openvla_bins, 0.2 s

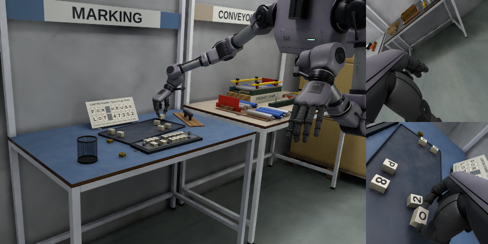R -122 -44 1856, -5 96 27, -78 13 -62, 12, tips 14 27 124, 22 66 125, 5 43 68, -11 40 60, -27 38 55. L 316 25 898, -5 97 25, 60 -17 78, 96, tips 15 12 123, 26 -105 124, 5 -106 125, -16 -106 122, -40 -102 103. Base. Camera 501, 5 -96 -26

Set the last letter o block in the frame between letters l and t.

129 123 93 129 103 121 0 128 128 128 128 128 128 128 128 127 128 129 127 128 128 127 128 128 128 128 128 128 255 128 128 128 128 128 128 128 128 128 128 128 128 128 128 128 128 128 128
